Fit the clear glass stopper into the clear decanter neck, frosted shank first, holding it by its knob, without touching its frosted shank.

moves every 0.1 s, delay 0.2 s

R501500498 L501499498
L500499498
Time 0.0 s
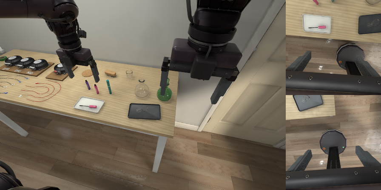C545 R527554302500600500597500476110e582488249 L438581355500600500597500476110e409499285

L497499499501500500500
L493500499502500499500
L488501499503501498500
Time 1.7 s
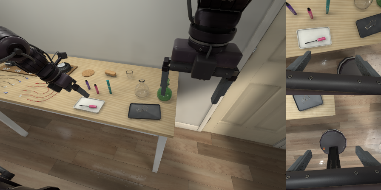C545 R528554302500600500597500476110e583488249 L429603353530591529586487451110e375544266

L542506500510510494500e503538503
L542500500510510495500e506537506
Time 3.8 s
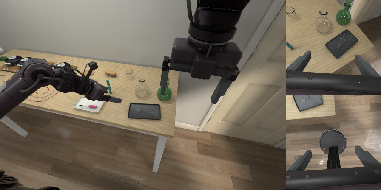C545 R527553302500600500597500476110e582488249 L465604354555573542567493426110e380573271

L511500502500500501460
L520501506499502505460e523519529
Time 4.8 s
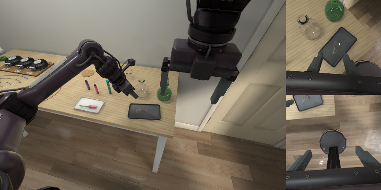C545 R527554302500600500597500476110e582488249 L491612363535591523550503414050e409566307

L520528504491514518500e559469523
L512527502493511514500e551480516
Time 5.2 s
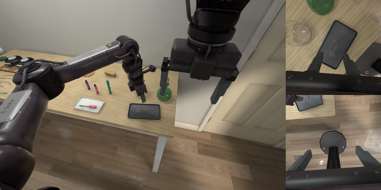C545 R527553302500600500597500476110e581487249 L500623365513599506531501405050e432552317

L500510498e508500502
L499505498500500500500
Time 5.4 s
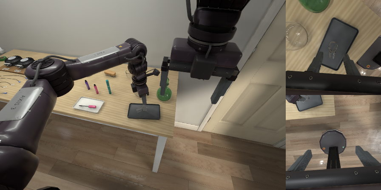C545 R527554302500600500597500476110e581488249 L500627365510599503528500404050e436552318

hold
hold
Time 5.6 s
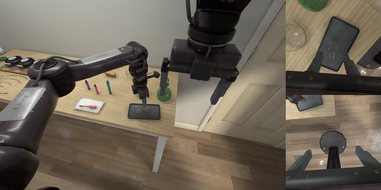C545 R527554302500600500597500476110e582488249 L500629365510599503528500404050e437552318

hold
L501504499
L502511499e507500502
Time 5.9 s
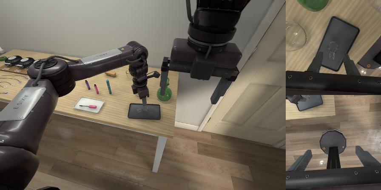C545 R527554302500600500597500476110e582488249 L500628365510599503528500404050e437551318

L502521499500499501500e510499501
L503528500e513502502
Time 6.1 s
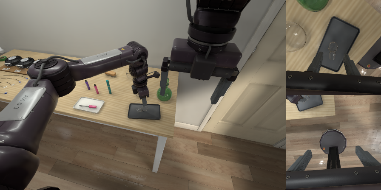C545 R527554302500600500597500476110e582488249 L501630365510599503528500404050e437552318

L504529500e513507501
L503526500
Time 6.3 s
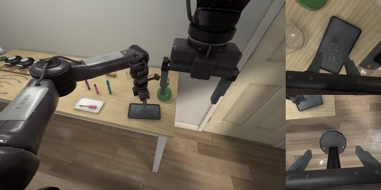C545 R527554302500600500597500476110e582488249 L501636365509600503528500404050e440552318

L502521499500500500500
L501514499
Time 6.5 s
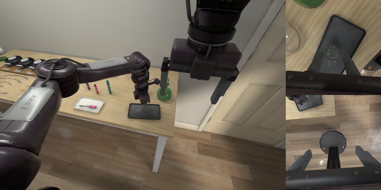C545 R527554302500600500597500476110e582488249 L502643366509600503528500404050e441555318

L500507499
L500503499
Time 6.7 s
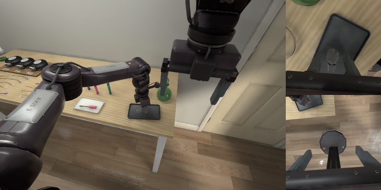C545 R527554302500600500597500476110e582488249 L502647366509600502529500404050e443557318

L500501499
hold
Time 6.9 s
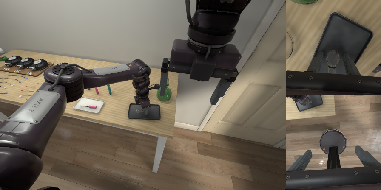C545 R527554302500600500597500476110e582488249 L502649366509600503529500404050e443557318

L500500498500500500460
L500499498500500500460
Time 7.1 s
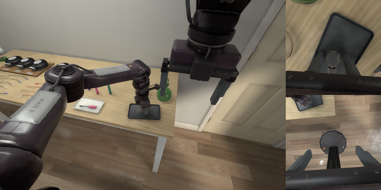C545 R527554302500600500597500476110e582488249 L502649366509600503528500404050e443557318

L500499499500500500460
hold
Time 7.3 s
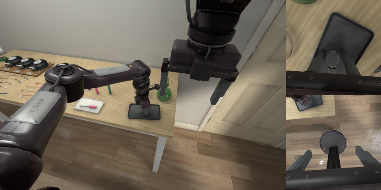C545 R527554302500600500597500476110e582488249 L502649366509600502528500404050e443557318

L500499498500500500460
L500499498500500500467
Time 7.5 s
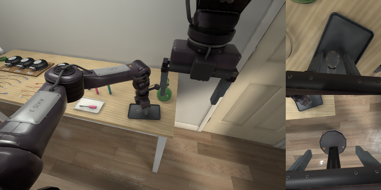C545 R527554302500600500597500476110e582488249 L502649366509600502528500404040e443557318

hold
hold
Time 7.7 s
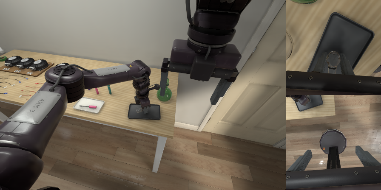C545 R527554302500600500597500476110e582488249 L502649366509600502528500404031e443557318

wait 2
L500494499
L500488499
L500479498
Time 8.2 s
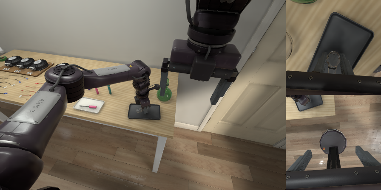C545 R527554302500600500597500476110e582488249 L502649366509600502528500404031e443557318

L500470498e499479502
Re498502501 L500462500502499499500e494478500
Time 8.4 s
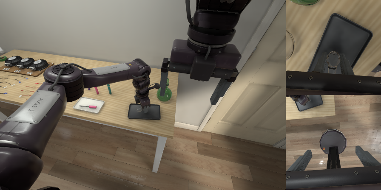C545 R527554302500600500597500476110e582488249 L502646366509600502529500404031e442555318

L499458502503498496500
L500457507507496490500
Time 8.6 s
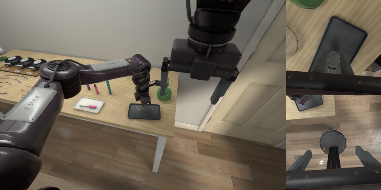C545 R527553301500600500597500476110e581487249 L503637366509600503529500404031e440548318

L501459512512494485500
L501461518515493481500
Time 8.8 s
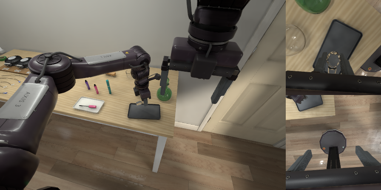C545 R527554302500600500597500476110e581488249 L503629367514599507531502405031e433546317

L501465521515492479500
L500470523514493478500
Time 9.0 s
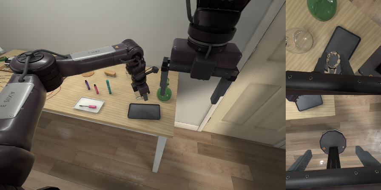C545 R527554302500600500597500476110e582488249 L503619371525595518536508407031e422546314

L500474525514493478500
L499479527514493478500
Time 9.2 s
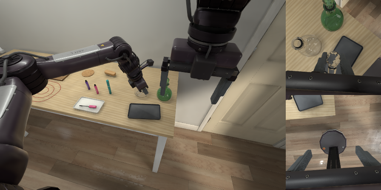C545 R527554302500600500597500476110e582488249 L503612376539587531544512411031e413548311

L499482527514494478500e477516485
L498486526513495478500e481516486
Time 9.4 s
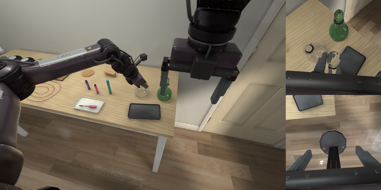C545 R527554302500600500597500476110e582488249 L503607382551575542550513415031e406552307

L498489525513495477500
L498494524513496476500
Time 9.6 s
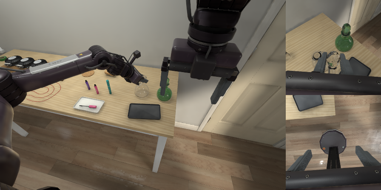C545 R527554302500600500597500476110e582488249 L503604388560561551556513418031e402555304

L498497522513496476500
L498501519513496477500
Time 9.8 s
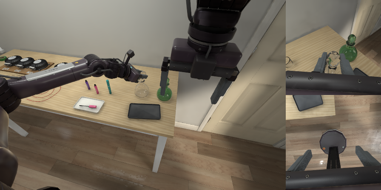C545 R527553302500600500597500476110e582488249 L502601394568545558561509422031e400560301

L498504515512497478500
L499508509508499484500
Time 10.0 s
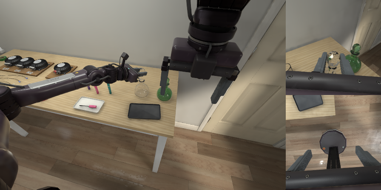C545 R527553302500600500597500476110e582488249 L501601399572526564565505424031e400566300

L500510503505500491500
L501507500
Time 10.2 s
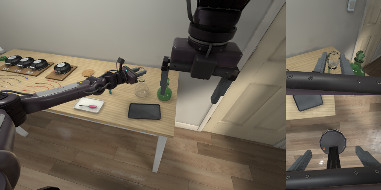C545 R527553302500600500597500476110e582488249 L500602402574510567567501426031e403572300

L501504499
L501501499
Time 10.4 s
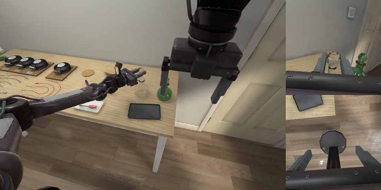C545 R527553302500600500597500476110e582488249 L500604403574504567567500426031e404575300

hold
hold
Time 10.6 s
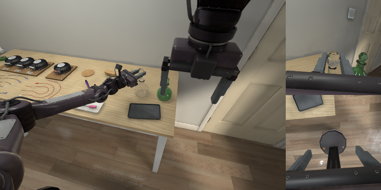C545 R527553302500600500597500476110e582488249 L500605403574504567567500426031e404575300

hold
hold
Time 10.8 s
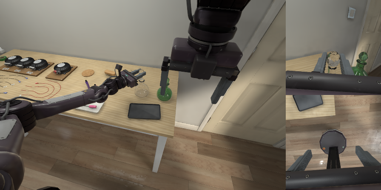C545 R527553302500600500597500476110e582488249 L500605403574504567567500426031e404575300

L501501499
L502503499
L502503499
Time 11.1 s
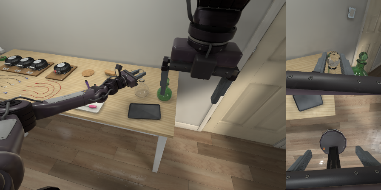C545 R527553302500600500597500476110e582488249 L500605403574504567567500426031e405575300

L501503499
L501504498
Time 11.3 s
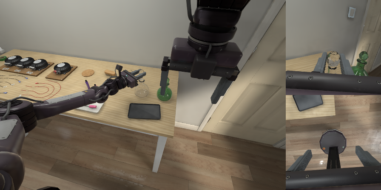C545 R527553302500600500597500476110e582488249 L501606404574504567567500426031e405576301

L501504498
L501504499
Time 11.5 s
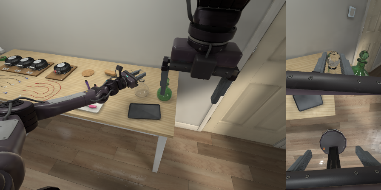C545 R527553302500600500597500476110e582488249 L501607404574504567567500426031e405576301

L501504499
L501504498
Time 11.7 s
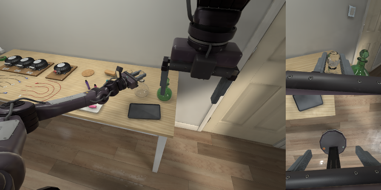C545 R527553302500600500597500476110e582488249 L501608404574504567567500426031e406577301

L500504498
L500504499
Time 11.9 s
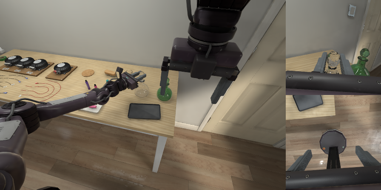C545 R527553302500600500597500476110e582488249 L501610404574504567567500426031e406577301

L501504499
L501505498
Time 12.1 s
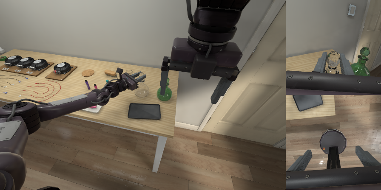C545 R527553302500600500597500476110e582488249 L501611404574504567567500426031e407578301

L501505498e506502503
L501504499e505500503
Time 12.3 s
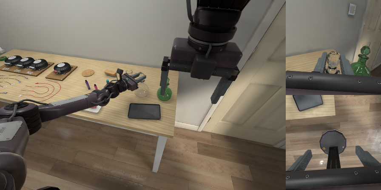C545 R527553302500600500597500476110e582488249 L501612404574504567567500426031e407579301

L501504498
L501505498
